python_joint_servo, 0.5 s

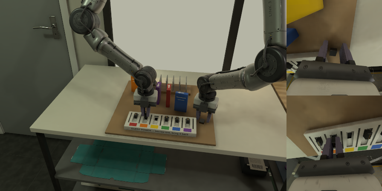R joints 33 21 -114 90 26 -60 -104, 187 -79 60, 0 0 -100, -42 91 0, 11. L joints 23 24 -126 91 7 -59 -53, 36 131 27, 0 0 -100, -14 99 0, 36. Torso joints 650. Base. Camera 887 405 692, -69 -49 -54, -57 82 -1
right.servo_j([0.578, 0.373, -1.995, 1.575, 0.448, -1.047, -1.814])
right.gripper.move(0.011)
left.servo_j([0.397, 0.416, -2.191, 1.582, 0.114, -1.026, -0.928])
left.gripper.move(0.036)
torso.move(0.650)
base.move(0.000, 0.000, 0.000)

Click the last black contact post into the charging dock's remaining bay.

right.servo_j([0.565, 0.360, -1.996, 1.533, 0.442, -1.021, -1.819])
right.gripper.move(0.000)
left.servo_j([0.391, 0.409, -2.189, 1.562, 0.114, -1.014, -0.929])
left.gripper.move(0.000)
